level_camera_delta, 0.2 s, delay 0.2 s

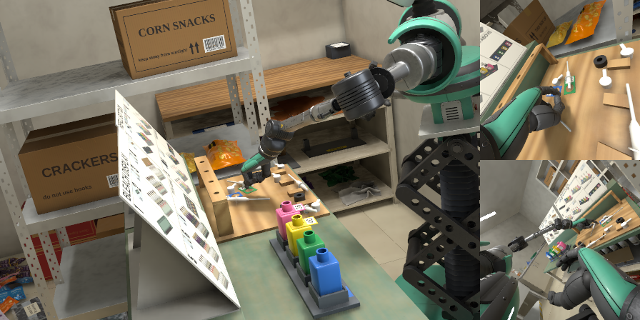R 343 524 1707, 28 1 -96, -96 1 -28, 51, tips 15 14 124, 24 80 126, 6 80 125, -10 40 66, -21 39 60. L -51 668 1543, 0 100 -1, 84 -1 -55, 0, tips 33 -78 94, 29 -110 121, 5 -40 64, -10 -38 58, -22 -38 54. Base. Camera 707, -6 34 94, 99 17 0

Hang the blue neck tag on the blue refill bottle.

R500500500500500500499t500500500i500500500m499499500r500500500l500500500 L497502500500500500500t500500500i500499500m500500500r500500500l500500500 B500500500
